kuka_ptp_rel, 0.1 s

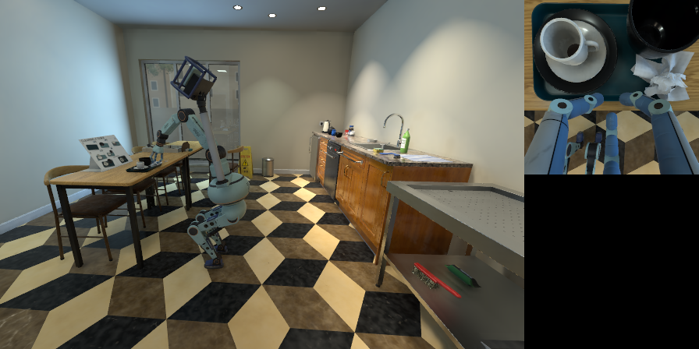R joints 25 24 90 23 37 79, 568 -223 67, 37 0 -93, -45 -87 -17, 28, tips 0 -22 146, 19 11 146, -19 11 146. Torso joints 93. Base. Camera -426 1643 493, 2 -96 -27, -100 -3 2

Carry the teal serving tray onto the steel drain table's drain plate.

PTP_REL {A1 0.14, A2 0.62, A3 0.05, A4 1.08, A5 -0.79, A6 -0.73}
GRIP(28.3)
